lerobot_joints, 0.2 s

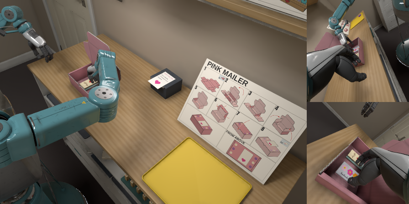R joints 87 7 -86 67 99 -55 -36, 529 79 882, 1 0 -100, 3 100 0, 56, tips 16 11 125, 21 81 125, 4 83 125. L joints 24 65 3 118 99 -87 -35, 399 320 974, 0 0 -100, -38 93 0, 39, tips 15 -20 125, 21 -74 125, 4 -74 125. Torso joints 263. Base. Camera 134 -737 1630, 48 51 -71, 73 -69 0
{"right_j1.pos": 86.9, "right_j2.pos": 7.3, "right_j3.pos": -86.4, "right_j4.pos": 66.8, "right_j5.pos": 98.5, "right_j6.pos": -55.1, "right_j7.pos": -36.3, "right_grip.pos": 58, "right_thumb_x.pos": 15.5, "right_thumb_y.pos": 11.3, "right_thumb_z.pos": 124.6, "right_index_x.pos": 21.4, "right_index_y.pos": 80.9, "right_index_z.pos": 125.3, "right_middle_x.pos": 3.7, "right_middle_y.pos": 82.7, "right_middle_z.pos": 125.0, "left_j1.pos": 24.4, "left_j2.pos": 65.5, "left_j3.pos": 2.6, "left_j4.pos": 118.5, "left_j5.pos": 99.0, "left_j6.pos": -87.1, "left_j7.pos": -35.2, "left_grip.pos": 41, "left_thumb_x.pos": 14.9, "left_thumb_y.pos": -19.6, "left_thumb_z.pos": 124.6, "left_index_x.pos": 21.4, "left_index_y.pos": -73.6, "left_index_z.pos": 125.4, "left_middle_x.pos": 4.1, "left_middle_y.pos": -73.9, "left_middle_z.pos": 125.0, "t1.pos": 263.0, "forward.pos": 0.0, "left.pos": 0.0, "turn_left.pos": 0.0}

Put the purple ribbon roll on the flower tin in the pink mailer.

{"right_j1.pos": 90.5, "right_j2.pos": 9.8, "right_j3.pos": -85.2, "right_j4.pos": 71.4, "right_j5.pos": 99.3, "right_j6.pos": -57.9, "right_j7.pos": -32.4, "right_grip.pos": 62, "right_thumb_x.pos": 15.0, "right_thumb_y.pos": 8.9, "right_thumb_z.pos": 124.6, "right_index_x.pos": 21.4, "right_index_y.pos": 83.7, "right_index_z.pos": 125.3, "right_middle_x.pos": 4.7, "right_middle_y.pos": 84.3, "right_middle_z.pos": 125.0, "left_j1.pos": 24.4, "left_j2.pos": 65.5, "left_j3.pos": 2.5, "left_j4.pos": 118.5, "left_j5.pos": 99.0, "left_j6.pos": -87.1, "left_j7.pos": -35.1, "left_grip.pos": 41, "left_thumb_x.pos": 15.1, "left_thumb_y.pos": -19.3, "left_thumb_z.pos": 124.3, "left_index_x.pos": 21.4, "left_index_y.pos": -74.3, "left_index_z.pos": 125.5, "left_middle_x.pos": 3.9, "left_middle_y.pos": -74.2, "left_middle_z.pos": 125.0, "t1.pos": 263.1, "forward.pos": 0.0, "left.pos": 0.0, "turn_left.pos": 0.0}
